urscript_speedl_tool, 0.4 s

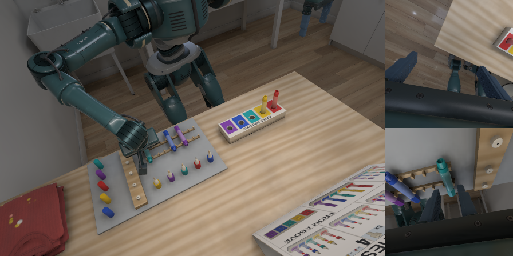R -251 581 434, -20 87 45, -91 1 -43, 32. L 373 396 767, 0 100 0, -78 0 -62, 110. Base. Camera 640, -11 75 65, 99 14 0

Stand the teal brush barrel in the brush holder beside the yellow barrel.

speedl(in_tool([0.010, 0.001, 0.020, -0.02, -0.02, -0.01]), a=5) # right
rq_move(182) # right
speedl(in_tool([0.000, 0.000, 0.000, 0.00, 0.00, 0.00]), a=5) # left
rq_move(0) # left
set_base([0.000, 0.000, 0.000])
